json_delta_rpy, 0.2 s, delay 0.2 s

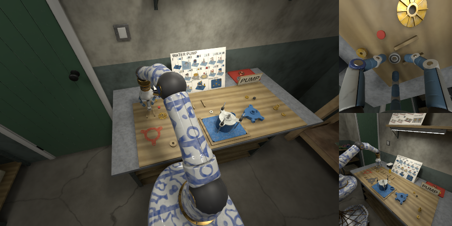R 639 108 52, 1 0 -100, -51 86 -1, 46, tips 0 -32 146, 27 15 147, -27 16 147. Base. Camera 14 131 705, 62 -17 -77, -26 -97 0

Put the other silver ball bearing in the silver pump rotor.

{"arm": {"position": {"x": 2.2, "y": -0.5, "z": -13.0}}}
